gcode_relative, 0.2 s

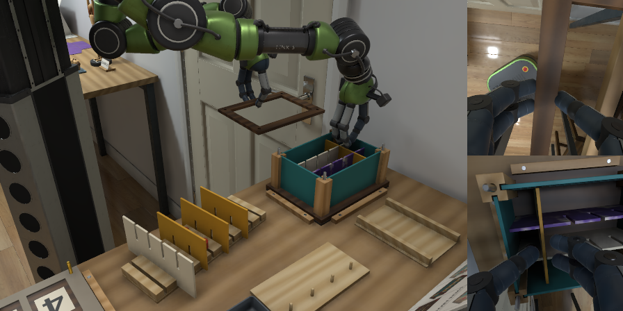R 651 114 118, -7 -10 -99, -58 -81 12, 12, tips 0 -15 146, 12 14 147, -12 14 147. L 395 229 143, 0 0 -100, 81 -58 0, 17, tips 0 18 145, 12 -16 147, -12 -16 146. Base. Camera 658 -795 566, -26 83 -49, 96 29 -2

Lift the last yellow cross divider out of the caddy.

T1 G91 G1 X0.6 Y0.2 Z-11.6
T2 G91 G1 X0.0 Y0.0 Z0.0 A0.0 B0.0 C0.0 S2.0
